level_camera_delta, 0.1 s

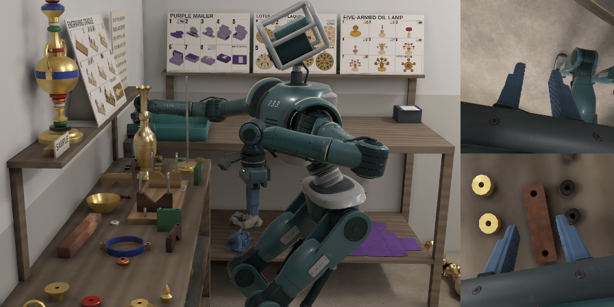R -348 623 2350, 3 85 -52, -100 0 -5, 47. L 63 558 1551, 1 100 0, -23 1 97, 30. Base. Camera 1420, 0 25 97, 100 -1 0

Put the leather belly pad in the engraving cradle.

R499511496515501500500 B500500500
